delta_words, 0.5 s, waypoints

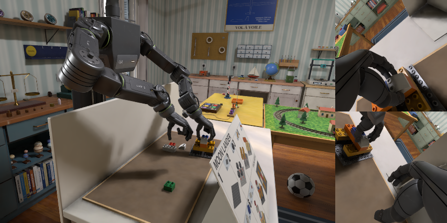R 56 332 794, 0 100 0, 100 0 7, 56, tips 13 4 104, 20 74 105, 6 74 105, -9 34 55, -18 33 50. L 190 391 930, 0 100 0, -96 0 28, 32, tips 13 -15 104, 20 -59 105, 5 -60 105, -9 -36 47, -18 -35 43. Base. Camera 481, 1 27 96, 100 -3 0

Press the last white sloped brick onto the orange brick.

R right 10 down 15 away 53 ccw 17 open 1t500500500i500500500m500500500r500500499l500500500 L right 23 up 43 away 36 open 24t500510500i500486500m500486500r500501506l501502505 B500500500
